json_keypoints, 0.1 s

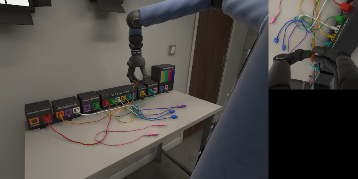R 768 -276 165, 2 -10 -99, 97 24 0, 2, tips 0 -14 158, 15 9 159, -15 12 160. Base. Camera 82 250 423, 77 -55 -33, -58 -81 0
{"arm": {"points": [765.5, -263.4, 284.8, 757.7, -278.3, 165.4, 779.3, -273.0, 165.4], "thumb": [0.0, -13.9, 158.3], "index": [15.2, 9.3, 159.2], "middle": [-15.2, 12.4, 160.2]}, "base": [0.0, 0.0, 0.000]}

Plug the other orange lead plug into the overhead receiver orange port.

{"arm": {"points": [785.9, -204.0, 299.2, 782.1, -219.6, 179.8, 800.2, -211.0, 179.8], "thumb": [0.0, 8.1, 142.3], "index": [15.2, -7.7, 148.2], "middle": [-15.2, -7.6, 148.2]}}
